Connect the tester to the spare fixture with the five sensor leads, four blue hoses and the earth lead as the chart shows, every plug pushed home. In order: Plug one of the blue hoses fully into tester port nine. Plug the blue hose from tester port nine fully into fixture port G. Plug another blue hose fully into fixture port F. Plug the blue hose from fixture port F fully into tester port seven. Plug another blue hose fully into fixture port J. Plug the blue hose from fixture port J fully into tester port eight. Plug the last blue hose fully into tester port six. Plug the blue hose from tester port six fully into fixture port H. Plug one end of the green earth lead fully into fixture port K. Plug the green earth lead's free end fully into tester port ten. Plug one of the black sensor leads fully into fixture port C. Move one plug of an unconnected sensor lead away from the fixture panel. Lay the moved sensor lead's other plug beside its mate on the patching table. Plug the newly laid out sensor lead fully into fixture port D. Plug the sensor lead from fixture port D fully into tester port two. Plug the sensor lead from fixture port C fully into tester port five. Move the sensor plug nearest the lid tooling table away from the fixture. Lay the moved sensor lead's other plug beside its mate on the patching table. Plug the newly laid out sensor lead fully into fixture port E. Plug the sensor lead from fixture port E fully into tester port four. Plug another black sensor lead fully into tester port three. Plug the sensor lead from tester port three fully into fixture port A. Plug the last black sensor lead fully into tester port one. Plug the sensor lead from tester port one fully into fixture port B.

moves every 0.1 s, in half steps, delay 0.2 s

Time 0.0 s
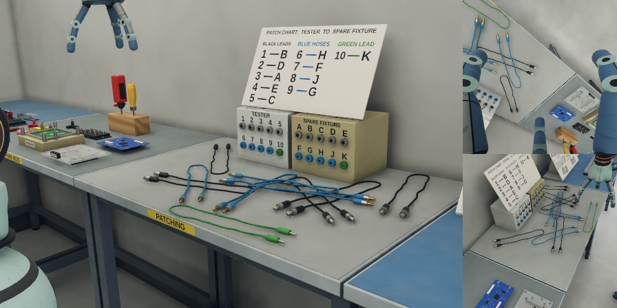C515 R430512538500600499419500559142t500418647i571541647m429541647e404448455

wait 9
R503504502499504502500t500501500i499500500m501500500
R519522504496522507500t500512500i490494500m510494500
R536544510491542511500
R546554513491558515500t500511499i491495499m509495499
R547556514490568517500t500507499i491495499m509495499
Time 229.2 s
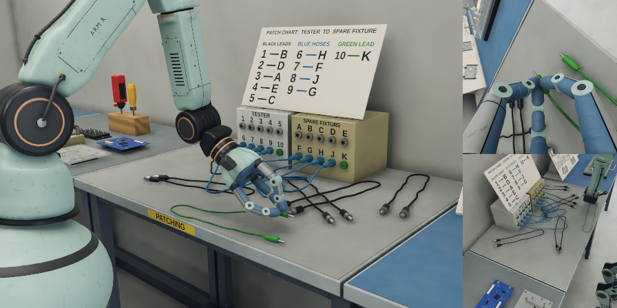C515 R520592479563562453451579537003t500493646i510504643m490502643e463469498

R511442517507496503500
R520442536513488510500
R533454554519480518500
R537468559522474521500
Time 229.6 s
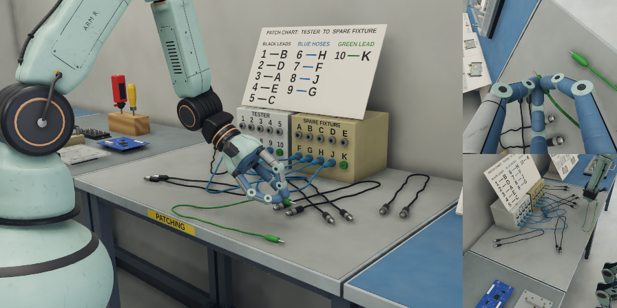C515 R521585482563565457448576539003t500493646i510504643m490502643e458464495

R539474560524468522500
R536480557524462520500
R535484554524458516500
R535490554523454511500
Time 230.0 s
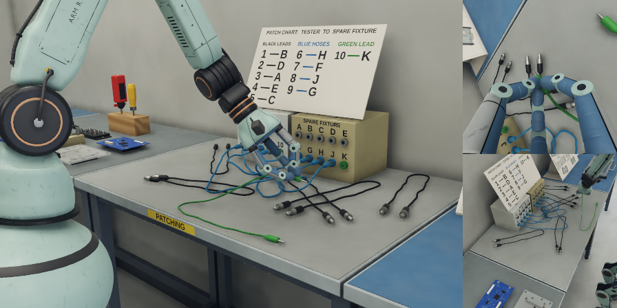C515 R529578495558579481430560537003t500493646i510504643m490502643e450456486

R533496554522452509500
R531504548519452505500
R531506547519454501500
R531512547522454498500
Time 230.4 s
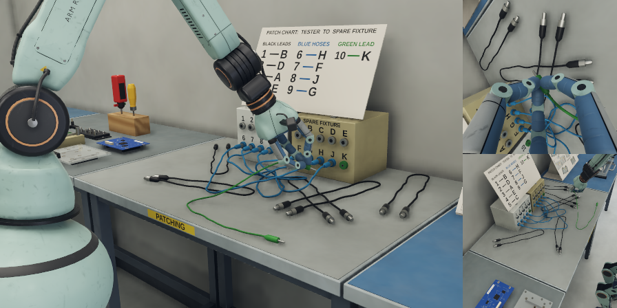C515 R536577508552584514415549519003t500493646i510504643m490502643e451456482

R532518549524454494500
R534524550525454490500
R534526552525454484500
R537530553526456478500
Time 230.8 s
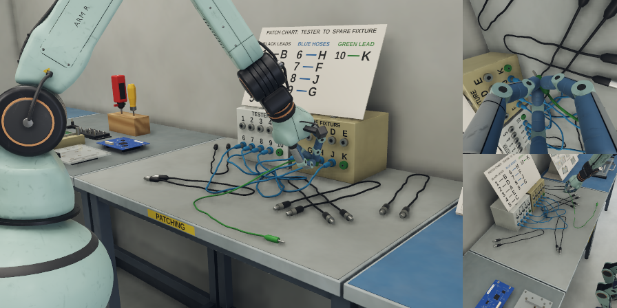C515 R543580520544579544414550497003t500493646i510504643m490502643e461461481

R541534555527460474500
R542536553525468475500
R542540551520476476500
R537536542513486484500
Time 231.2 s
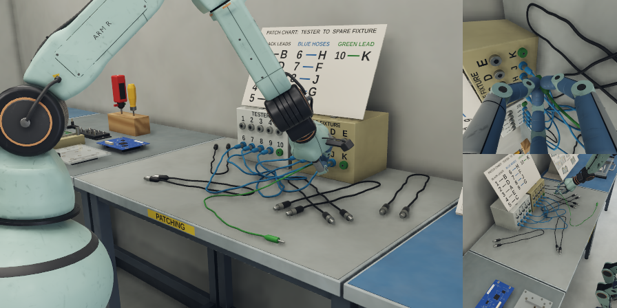C515 R551585533538561570427566482003t500493646i510504643m490502643e476473482

R529528531
R516518519
R506510507
hold
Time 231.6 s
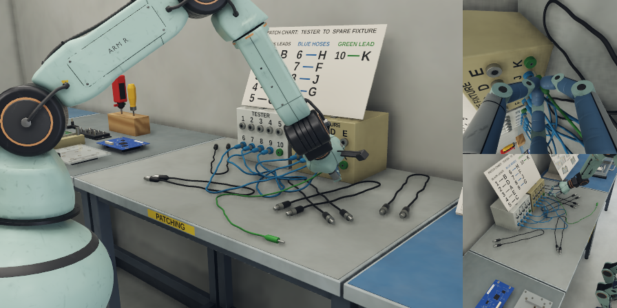C515 R559591541536552577435574481003t500493646i510504643m490502643e486486484

hold
R508498501500496500500
R516498504501492498500
R513500505500494500500
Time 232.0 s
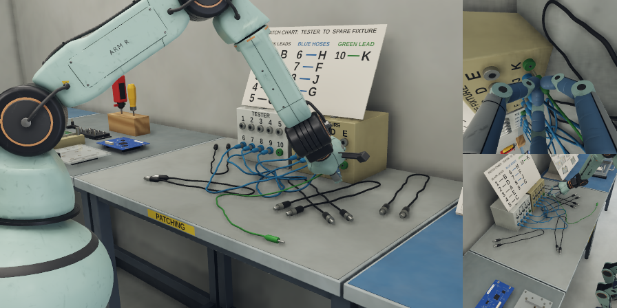C515 R559592542536552577435574481003t500493646i510504643m490502643e487487485

R504502506
R499504508
R498506510
R501504509
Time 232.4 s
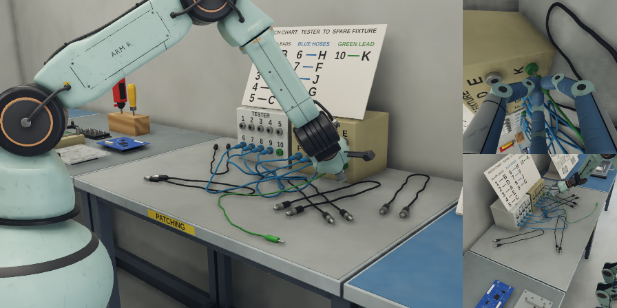C515 R561592543533552579436574479003t500493646i510504643m490502643e488489485

R502500505
R503498503
R504498501
hold
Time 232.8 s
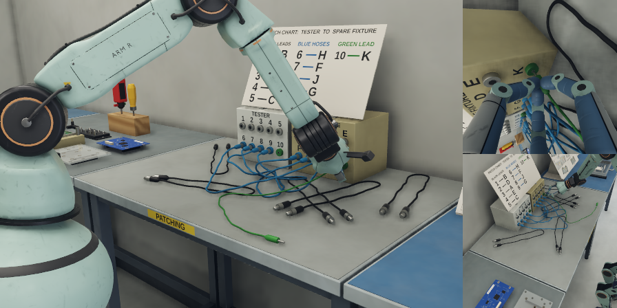C515 R562592545534552579436574479003t500493646i510504643m490502643e489490485

R502500501
hold
hold
R506500507
R511500511
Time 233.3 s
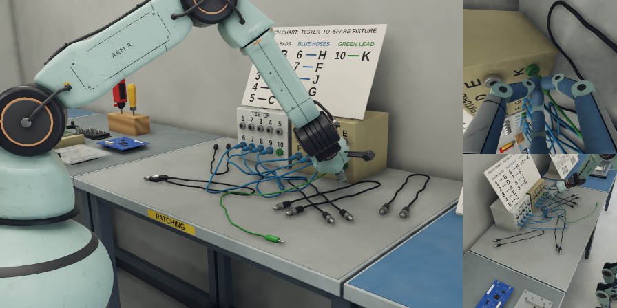C515 R562592545533552579436574479003t500493646i510504643m490502643e489490485

R509498510
hold
hold
hold
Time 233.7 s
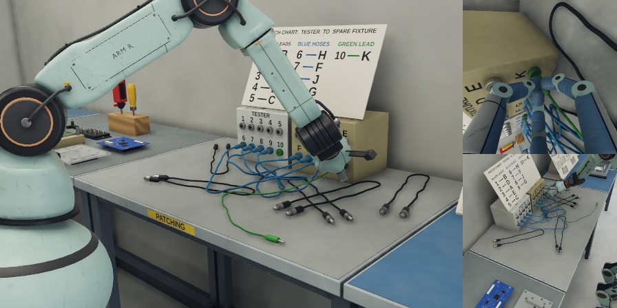C515 R563592546533552579436573479002t500493646i509505643m490503644e489491486

R501500503t500498500i494497496m506499497
R500500500t500499500i499500500m500499500
R496502499t500498500i502501500m498501500
R495502496500504500500t500497500i504502500m496503500
